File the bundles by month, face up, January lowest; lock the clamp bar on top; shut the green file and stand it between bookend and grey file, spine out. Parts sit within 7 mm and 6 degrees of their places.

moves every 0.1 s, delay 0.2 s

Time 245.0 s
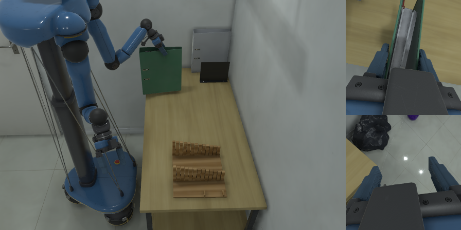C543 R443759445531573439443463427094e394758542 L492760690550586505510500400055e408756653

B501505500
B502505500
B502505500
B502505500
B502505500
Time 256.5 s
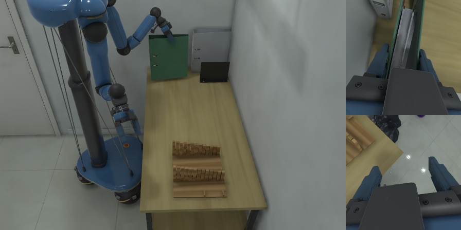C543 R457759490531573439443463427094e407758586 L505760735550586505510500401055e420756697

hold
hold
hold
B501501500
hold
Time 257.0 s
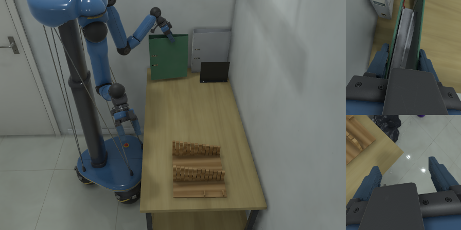C543 R457759491531573439443463427094e407758587 L505760736550586505510500401055e420756698

hold
B500501500
B501503500
B501504500
B501504500
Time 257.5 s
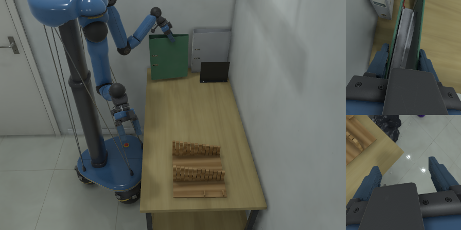C543 R457759491531573439443463427094e407758587 L505760736550586505510500401055e421756698

B501504500
B502504500
B502504500
B502505500
B501505500
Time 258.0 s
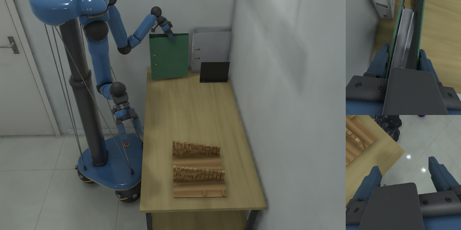C543 R458759494531573439443463427094e408758589 L505760738550586505510500401055e421756700

B501504500
B501503500
B501503500
B501503500
hold
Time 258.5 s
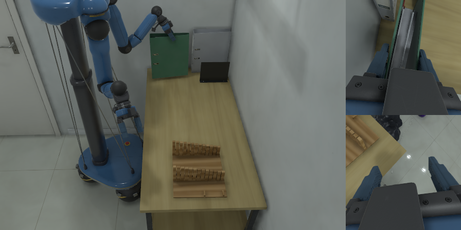C543 R458759496531573439443463427094e408758592 L506760741550586505510500401055e422756703

hold
hold
hold
L499494498
L503495499
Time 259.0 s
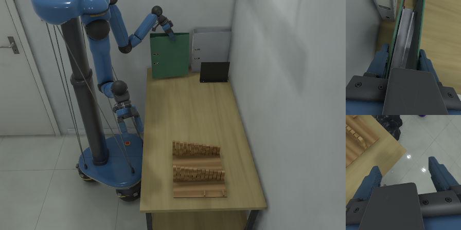C543 R459759496531573439443463427094e409758592 L506760741550586505510500401055e422756704

L510496500
L518497500
L527496500
L533495500501499500500
L539493500
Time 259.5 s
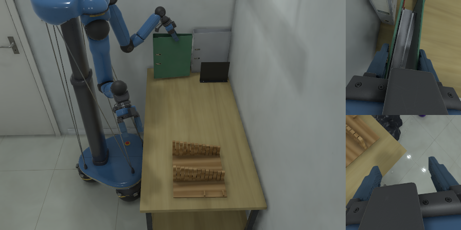C543 R458759496531573439443463427094e409758592 L513761742550587505510500401055e426756705

L542492500
L542491500
L542491500
L542491500
L542491500
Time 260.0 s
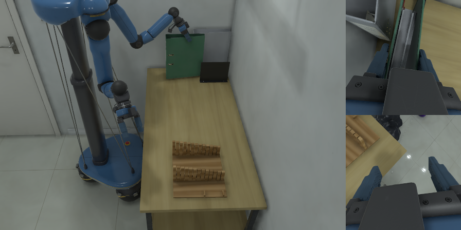C543 R459759496531573439443463427094e409758592 L537762743550586506511501401055e441750710

L539491501
L536490502
L532489503
L528489503
L525490503
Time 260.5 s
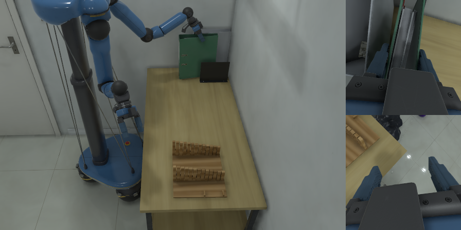C543 R459759496531573439443463427094e409758592 L561762744550586506511501401055e459740714

L523490504
L523490504
L523490504
L520491503
L516492503
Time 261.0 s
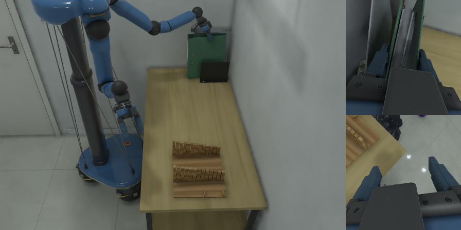C543 R459759496531573439443463427094e409758592 L577763746550586506511501401055e471728716

L510492501
L504491500
L500490500
L497490500500500501500
hold
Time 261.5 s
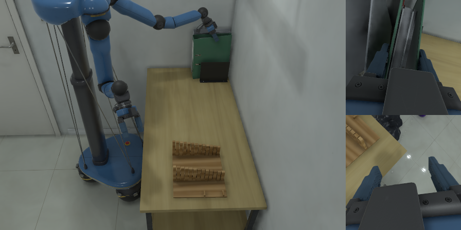C543 R459759496531573439443463427094e409758592 L585764748550586506511501401055e479719718

hold
hold
hold
L496490499
hold
hold
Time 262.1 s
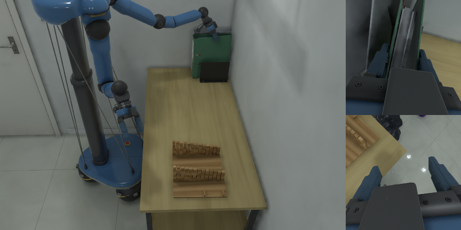C543 R459759496531573439443463427094e409758592 L585764748550587506511500401055e479718719

hold
L495492498
L494493498
L495496499
L498497499500501502500
L500496499501501503500
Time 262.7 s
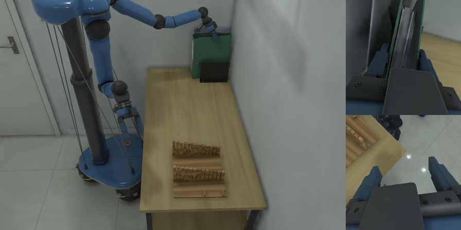C543 R459759496531573439443463427094e409758592 L584764748550586506511500401055e479718718

L500494499501500502500
hold
L496492498
hold
hold
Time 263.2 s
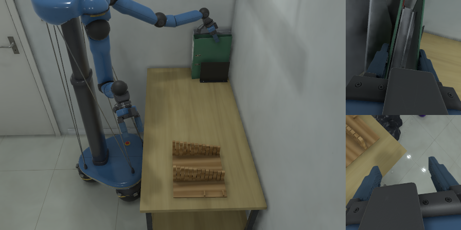C543 R459759496531573439443463427094e409758592 L586766748548588506510501401055e481715719

L498497499500500500517
hold
hold
hold
hold
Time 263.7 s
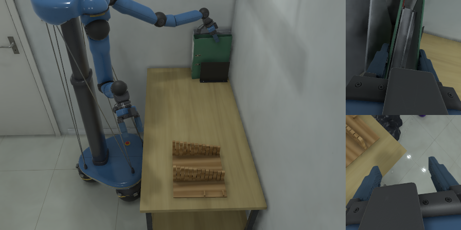C543 R458759496531573439443463427094e409758592 L586766748549587505510500401055e481714719

L497504499
hold
hold
hold
hold
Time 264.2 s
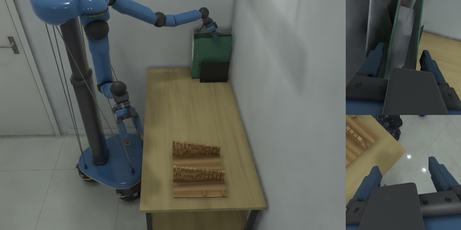C543 R458759496531573439443463427094e409758592 L585765748548587506510501401072e481715719

hold
hold
hold
L501501501
L502502501
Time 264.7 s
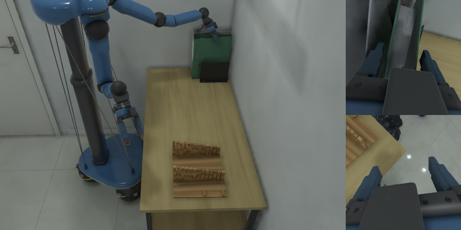C543 R458759496531573439443463427094e409758592 L585765748548587506510501401072e481715719

L502502501
hold
hold
hold
L497495500
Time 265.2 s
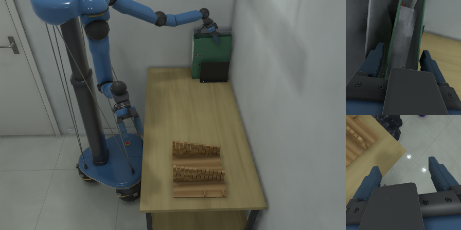C543 R458759496531573439443463427094e409758592 L586766748548588506510501401072e482714719

L494489500
L490482499
L485477498
L478476496
L470479493500500500522
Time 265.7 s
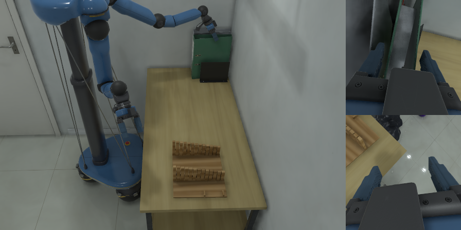C543 R458759496531573439443463427094e409758592 L582760748548587506510501401072e480717719

L459485488
L449491485
L442495483
L440496482
L442496482
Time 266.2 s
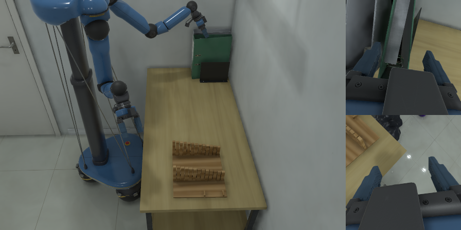C543 R458759496531573439443463427094e409758592 L561752742549587506510501401092e467733715

L447497483
L459498487
L474499492
L487500497
hold
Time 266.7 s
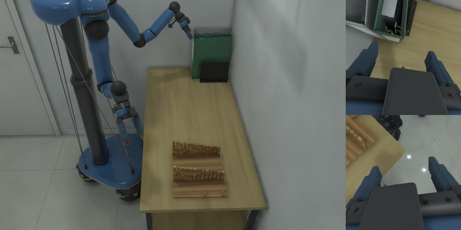C543 R458759496531573439443463427094e409758592 L534750733549587506510501401094e447748709

hold
hold
hold
hold
hold
hold
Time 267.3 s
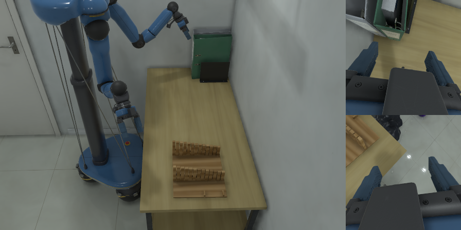C543 R458759496531573439443463427094e409758592 L532750733548587506510501401094e445749708

hold
hold
hold
hold
hold
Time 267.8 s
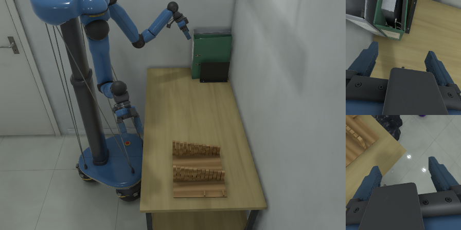C543 R458759496531573439443463427094e409758592 L532750733548587506510501401094e445749708

hold
hold
hold
hold
hold
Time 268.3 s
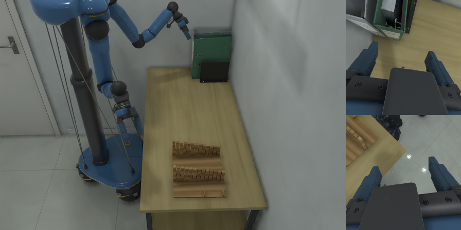C543 R458759496531573439443463427094e409758592 L532750733548587506510501401094e445749708

done
